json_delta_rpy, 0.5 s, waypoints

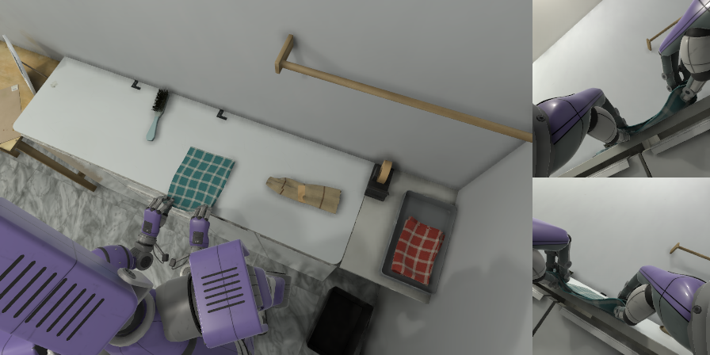R 380 -77 819, 78 -25 -58, 51 -28 81, 0, tips 16 41 122, 21 57 125, 4 56 124, -12 53 121. L 451 31 814, 72 -57 -40, -35 20 -91, 0, tips 14 -37 126, 21 -50 125, 3 -50 126, -13 -47 121. Base. Camera -18 -302 1965, 37 -2 -93, -26 -96 -8

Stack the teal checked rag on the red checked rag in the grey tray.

{"right": {"position": {"x": 1.7, "y": -1.8, "z": 6.5}, "rotation": {"roll": 0.2, "pitch": 0.1, "yaw": 0.6}, "thumb": {"thumb_x": 0.1, "thumb_y": 6.6, "thumb_z": -2.5}, "index": {"index_x": -0.3, "index_y": -7.9, "index_z": -2.9}, "middle": {"middle_x": 0.1, "middle_y": -2.2, "middle_z": -1.0}, "ring": {"ring_x": 0.0, "ring_y": 1.2, "ring_z": 0.0}}, "left": {"position": {"x": 2.8, "y": -1.9, "z": 7.8}, "rotation": {"roll": 0.5, "pitch": 1.3, "yaw": -0.5}, "thumb": {"thumb_x": 2.0, "thumb_y": -21.8, "thumb_z": -7.1}, "index": {"index_x": -1.9, "index_y": 10.6, "index_z": -4.8}, "middle": {"middle_x": 0.5, "middle_y": 4.0, "middle_z": -1.9}, "ring": {"ring_x": 0.0, "ring_y": 0.1, "ring_z": 0.0}}}
